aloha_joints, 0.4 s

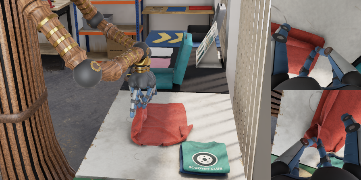R joints 31 43 -99 99 42 -91 89, 511 28 146, -1 0 -100, 96 -28 -1, 0, tips 0 -6 180, 115 0 177, 6 8 183, -116 0 177. L joints 79 47 -121 99 41 -74 14, 498 320 42, 0 0 -100, -91 43 0, 0, tips 0 9 180, 116 0 177, 0 -10 179, -116 0 177. Torso joints 610. Base. Camera 716 -1584 911, -13 91 -39, 99 13 -3
[1.383, 0.821, -2.107, 1.721, 0.709, -1.296, 0.240, 0.00, 0.000, 0.009, 0.180, 0.116, 0.000, 0.177, 0.000, -0.010, 0.179, -0.116, 0.000, 0.177, 0.536, 0.742, -1.726, 1.736, 0.736, -1.593, 1.549, 0.00, 0.000, -0.006, 0.180, 0.115, 0.000, 0.177, 0.006, 0.008, 0.183, -0.116, 0.000, 0.177, 0.610, 0.000, 0.000, 0.000]

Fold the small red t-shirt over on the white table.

[1.376, 0.819, -2.101, 1.710, 0.710, -1.292, 0.235, 0.00, 0.000, -0.025, 0.155, 0.116, 0.000, 0.177, 0.000, 0.035, 0.141, -0.116, 0.000, 0.177, 0.479, 0.730, -1.671, 1.610, 0.724, -1.532, 1.589, 0.00, 0.000, 0.028, 0.154, 0.115, 0.000, 0.177, 0.000, -0.046, 0.139, -0.116, 0.000, 0.177, 0.609, 0.000, 0.000, 0.000]
